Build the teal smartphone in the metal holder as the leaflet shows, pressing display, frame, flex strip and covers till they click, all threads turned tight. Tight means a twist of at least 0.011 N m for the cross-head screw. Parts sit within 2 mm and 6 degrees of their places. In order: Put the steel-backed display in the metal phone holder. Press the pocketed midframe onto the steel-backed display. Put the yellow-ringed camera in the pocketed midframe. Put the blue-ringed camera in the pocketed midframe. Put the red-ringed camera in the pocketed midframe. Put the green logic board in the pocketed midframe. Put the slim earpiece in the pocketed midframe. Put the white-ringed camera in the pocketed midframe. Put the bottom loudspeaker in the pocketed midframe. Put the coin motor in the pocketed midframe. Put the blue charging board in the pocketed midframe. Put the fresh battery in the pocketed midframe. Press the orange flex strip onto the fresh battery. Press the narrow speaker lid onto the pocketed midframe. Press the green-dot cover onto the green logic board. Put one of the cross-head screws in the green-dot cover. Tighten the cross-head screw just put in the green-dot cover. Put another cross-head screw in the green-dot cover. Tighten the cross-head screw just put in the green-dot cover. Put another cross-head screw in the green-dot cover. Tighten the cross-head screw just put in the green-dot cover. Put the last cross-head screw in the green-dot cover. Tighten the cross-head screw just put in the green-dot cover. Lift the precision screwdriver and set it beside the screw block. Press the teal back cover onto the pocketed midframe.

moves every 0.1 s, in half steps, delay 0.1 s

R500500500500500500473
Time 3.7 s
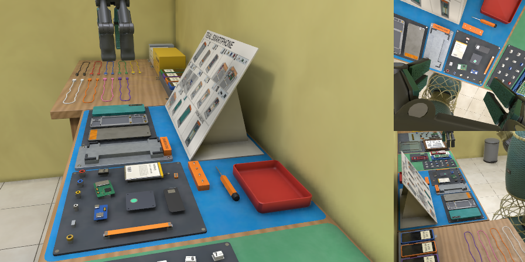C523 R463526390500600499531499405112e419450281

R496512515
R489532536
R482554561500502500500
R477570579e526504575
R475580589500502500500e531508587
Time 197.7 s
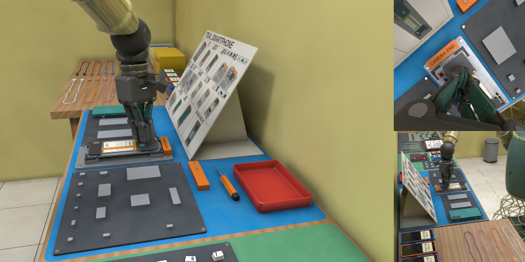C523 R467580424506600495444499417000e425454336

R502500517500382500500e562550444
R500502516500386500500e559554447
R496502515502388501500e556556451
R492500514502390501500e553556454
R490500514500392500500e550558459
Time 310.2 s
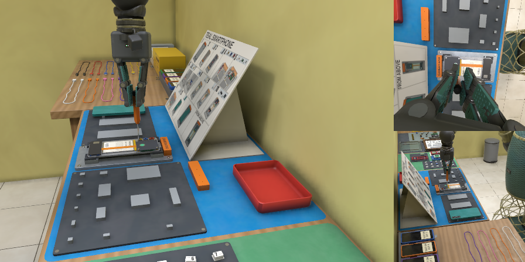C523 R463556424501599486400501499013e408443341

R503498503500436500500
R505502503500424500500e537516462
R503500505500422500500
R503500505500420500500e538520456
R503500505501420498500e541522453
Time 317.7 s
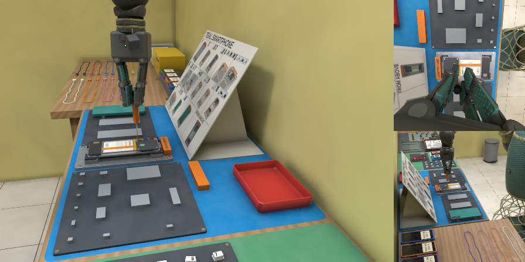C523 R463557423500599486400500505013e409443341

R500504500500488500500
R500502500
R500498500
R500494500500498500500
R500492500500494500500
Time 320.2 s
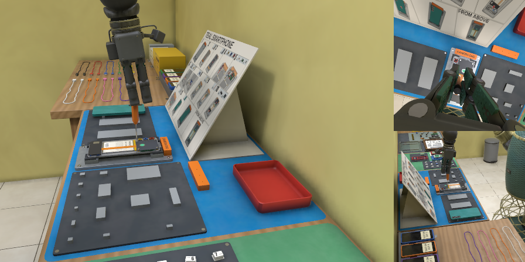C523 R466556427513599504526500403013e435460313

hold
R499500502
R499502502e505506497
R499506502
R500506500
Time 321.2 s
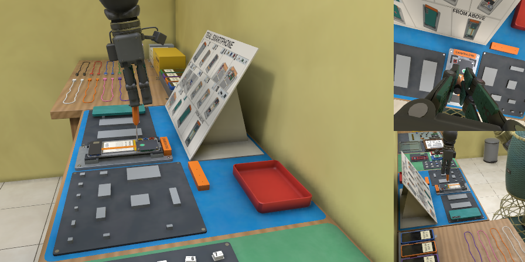C523 R466557427514599502516500401013e434459315

R499502498502520499500e493492504
R499502498502520501500
R500500500500500500500
hold
hold
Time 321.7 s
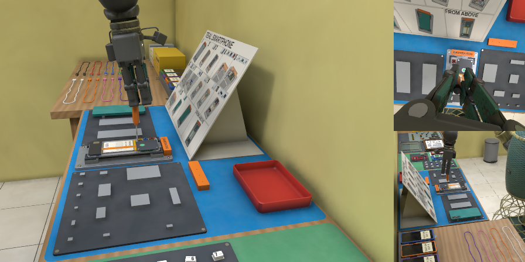C523 R466557426514599501507500400013e433457316

hold
hold
hold
R499500502500494500500
R499500502500488500500
R499498502
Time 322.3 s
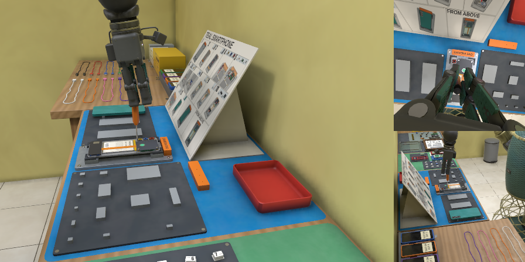C523 R466557427514599501510500401013e433457316

R500494500
R500492500
R504490501500496500500
R527492509500482500500
R548498514500468500500e536538495
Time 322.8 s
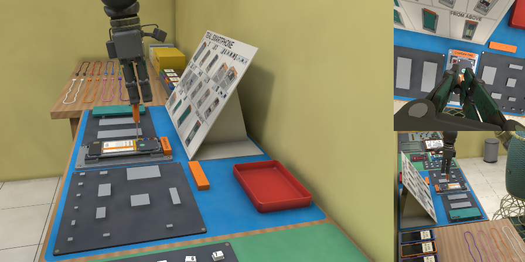C523 R467555427514599502515500401013e433458315

R550504515502468501500
R540506512502476501500
R519502507500488500500
R505500503
hold
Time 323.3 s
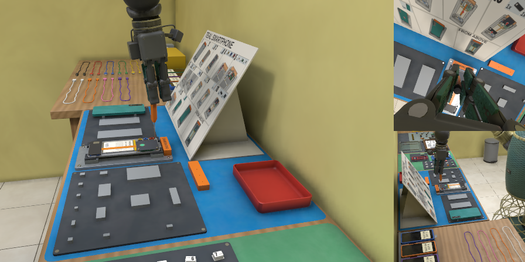C523 R477556430512599505535501406013e441466315

hold
R498502501
R498504501
R498506499
R498506499
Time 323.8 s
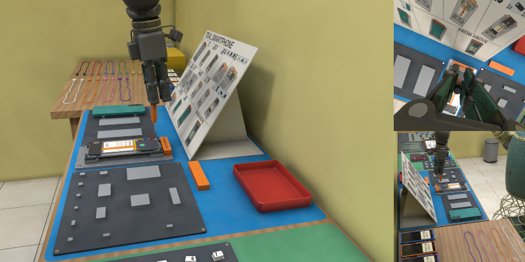C523 R477556430512599505535501406013e440466315

R500504500500506500500
R501504498500514500500
R501504498500518500500e494494507
R501504498500520500500
R501504498500520500500
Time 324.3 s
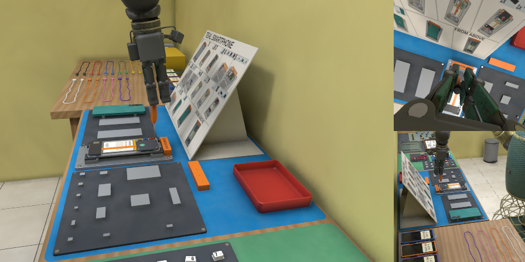C523 R477556430513599504526501403013e439464316

R500504500500518500500
R500504500500518500500
R501504498500518500500e496496507
R501504498500518500500
R501504498500520500500
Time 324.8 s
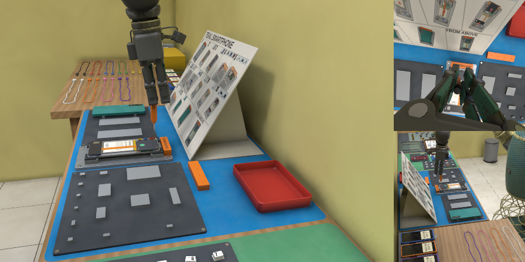C523 R477556429513599502509501400013e437462318

R501504498500520500500
R500504500501518498500
R501504498500518500500
R501504498500518500500e494496509
R499504498500520500500
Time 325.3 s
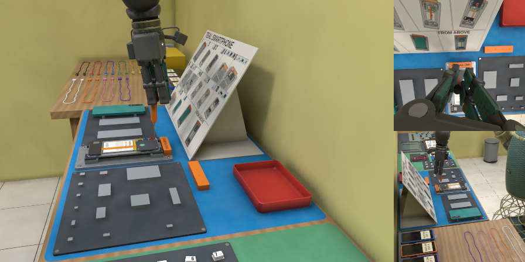C523 R477556429513599500491501400013e435460321

R499504498500520500500
R498504499498518499500
R500504500498518499500
R501504498500522500500e496494509
R499504498500524500500
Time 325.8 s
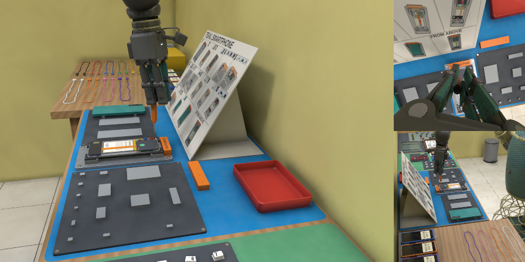C523 R477556428513599497473500404013e432458324

R499504498500526500500
R499504498500526500500
R499504498500526500500
R499504498500526500500e491496512
R499504498500526500500
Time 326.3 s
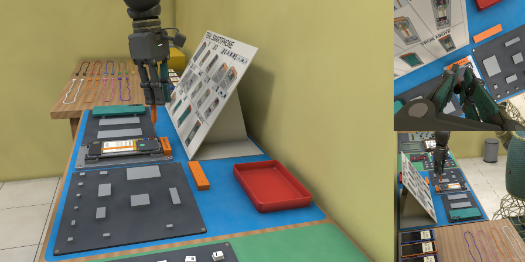C523 R476557427512599494451501413013e429455327

R501504498500526500500
R499504498500526500500
R498504499499526498500
R498504499501526498500e490494514
R499504498500526500500
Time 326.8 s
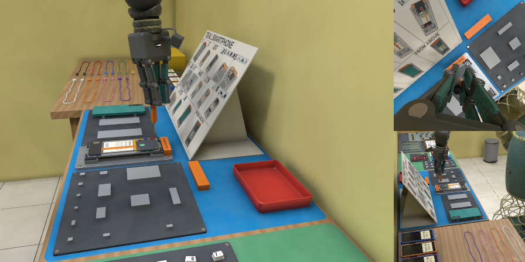C523 R476557427510599491432501427013e426453330

R499504498500524500500
R499504498500526500500
R498504499498526499500
R498504499500526500500e493496513
R498504499500526500500
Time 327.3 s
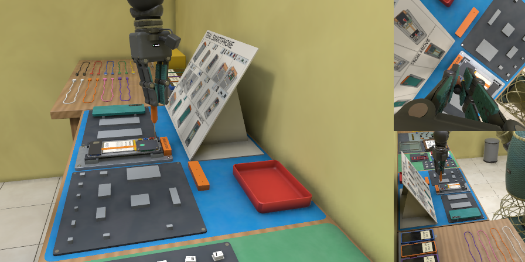C523 R475557426508599489416500445013e423451333

R499504498500526500500
R498504499500526500500
R496504499499526498500
R496504499499526498500e491496512
R498504499500526500500
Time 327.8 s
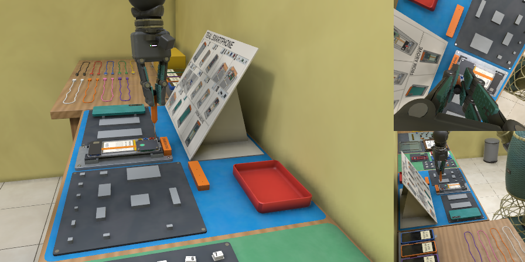C523 R475557426505599488406501467013e420450337

R501504498500524500500
R498504499500524500500
R496504501500526500500
R496504499500524500500
R498504499500516500500
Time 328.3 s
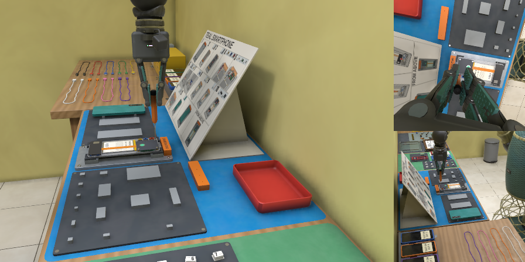C523 R474557426502599487401501490013e417449340

hold
hold
R500504500500494500500
R502502501500488500500
R502498501
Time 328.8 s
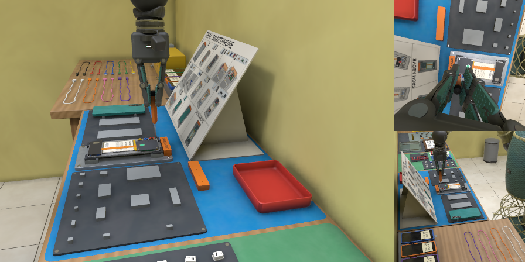C523 R474557426502599487400501491013e417448340

R500496500
R500492500
R500490500498494499500
R501494502500466500500e517506482
R503498505500436500500
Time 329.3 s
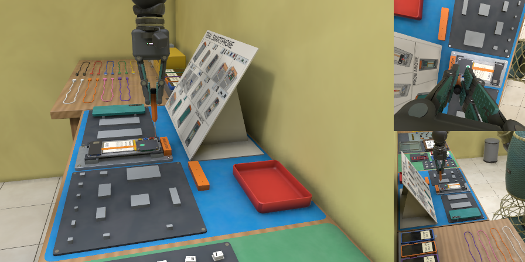C523 R474555426503599487401501484013e417448340

R505500503500422500500e535516461
R502502507500420500500
R502502507500420500500e536522458
R501500504500422500500
R501500502500422500500e536526456
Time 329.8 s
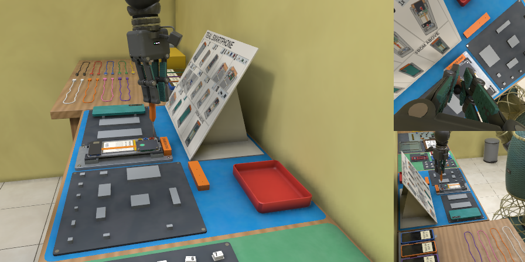C523 R475556427511599492438500422013e425453330

R503500505500420500500
R503502505500420500500e540534457
R503500505500420500500
R503500505500422500500e542538459
R502500507500428500500
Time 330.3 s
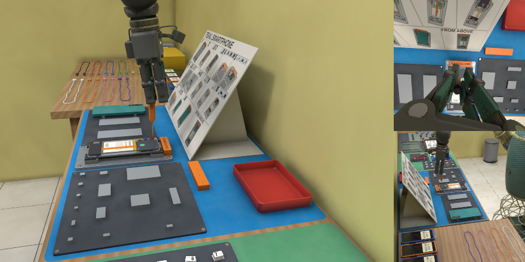C523 R476555429513599501508500400013e435461319

R501502504500454500500
R499502502
hold
R500498500500500500500
hold
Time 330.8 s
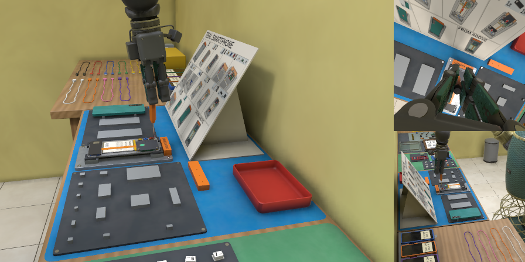C523 R476556429512599505535500406013e440465315

hold
R499500504
R500500506502498501500
hold
R502498501
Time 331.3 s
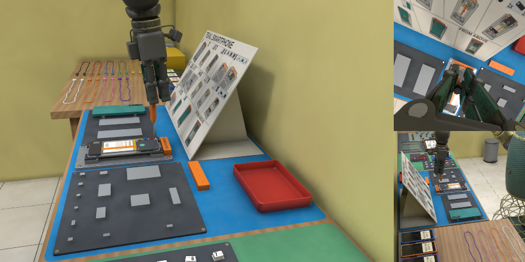C523 R476556430512599506536501407013e441466315

hold
hold
R500502500
R498504499
R498506499
R500508500501502498500
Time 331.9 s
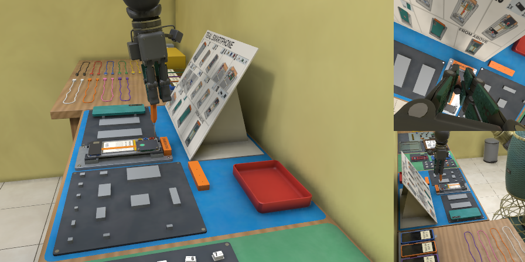C523 R477556430512599506536501407013e441466315

R500506500500508500500e501502502
R502506501500514500500e498500506
R502506501500518500500
R500506500501520498500
R498506499501520498500
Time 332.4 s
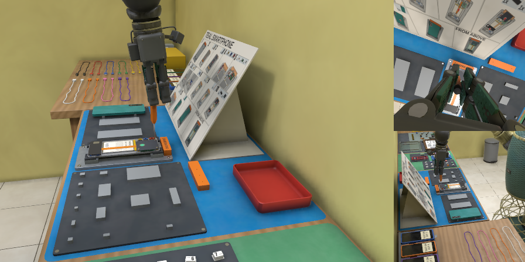C523 R477557430512599504528501404013e440465316

R500506500500518500500
R501506498502518501500e497496503
R501506498502520501500
R501504498502520501500
R501504498500518500500
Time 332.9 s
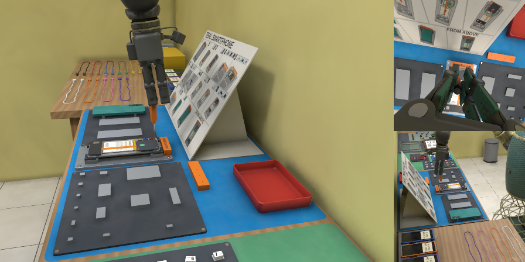C523 R477557429513599502510501401013e438462318

R500504500500518500500
R500502500500518500500
R500502500500518500500e496496509
R500502500500520500500
R498502499502520501500
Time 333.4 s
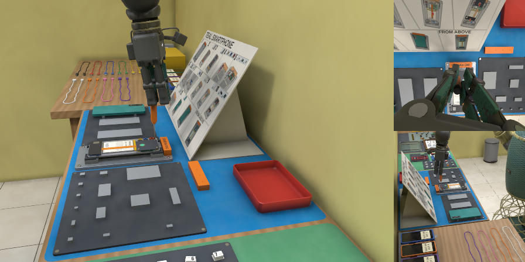C523 R477557429513599499493500400013e435460321

R500500500500496500500
hold
hold
hold
hold
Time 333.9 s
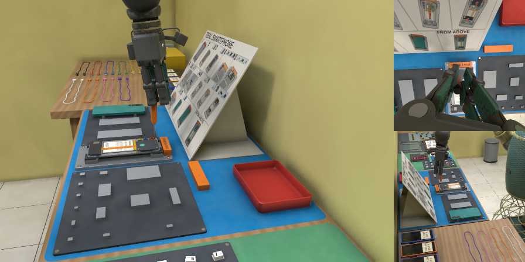C523 R477557429513599499492500400013e435460321

R499500502500494500500
R499500502500488500500
R499498502
R500494500
R500492500
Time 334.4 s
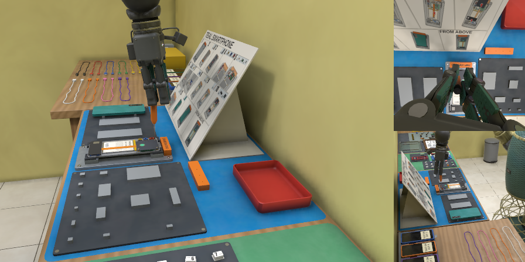C523 R477557429513599500497500400013e435460321

R501490498500494500500e505504489
R501492488500468500500e517516465
R504498476500440500500e529528443
R508500471500426500500e535538435
R507498475500424500500e535542437
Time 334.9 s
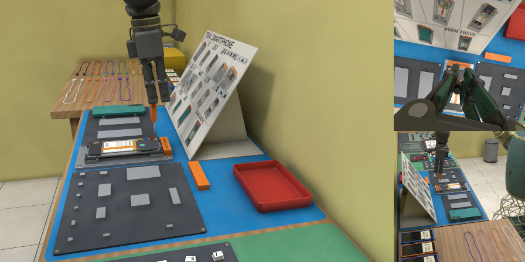C523 R477555426513599503521500402013e439463314

R504502476500434500500e530538448
R504504478500450500500e521530460
R503504488500472500500
hold
hold
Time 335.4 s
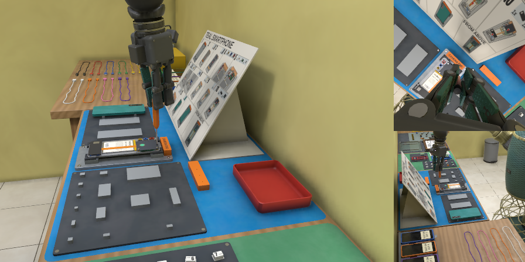C523 R479555420510599509567500426013e445472301

hold
R499502502
R501504504
R501506504
R499506502500502500500
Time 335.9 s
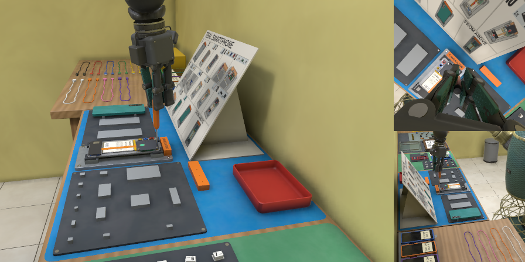C523 R479556421510599509567500426013e445472302

R500504500500508500500
R502502499500514500500
R502500499500518500500
R502500499500518500500
R501500498500518500500e495492505
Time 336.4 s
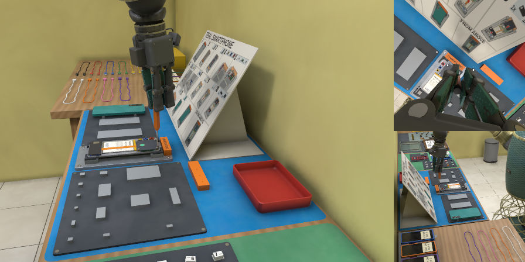C523 R479557421510599508560501420013e445471303

R501500498500518500500
R501500498500518500500
R502500499498518499500
R500500500498518499500
R500500500500518500500e495494505
